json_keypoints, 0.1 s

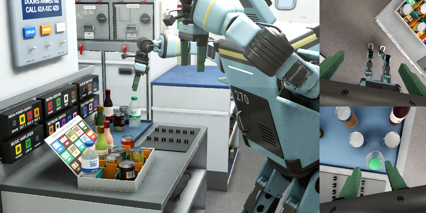R 352 -645 206, 25 -6 -97, -25 -97 -1, 48. L 400 163 435, 0 0 -100, 0 -100 0, 110. Base. Camera 916 1370 639, -31 -92 -25, -95 32 0
{"right": {"points": [322.6, -638.1, 321.7, 360.9, -612.3, 205.9, 343.9, -678.0, 205.5]}, "left": {"points": [400.1, 163.3, 555.2, 400.7, 98.0, 435.4, 400.3, 228.0, 435.0]}, "base": [0.0, 0.0, 0.000]}

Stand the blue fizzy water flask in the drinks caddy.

{"right": {"points": [323.7, -638.0, 315.7, 361.9, -612.2, 199.9, 344.9, -677.8, 199.5]}, "left": {"points": [400.2, 163.5, 555.0, 400.7, 98.2, 435.2, 400.4, 228.2, 434.8]}}
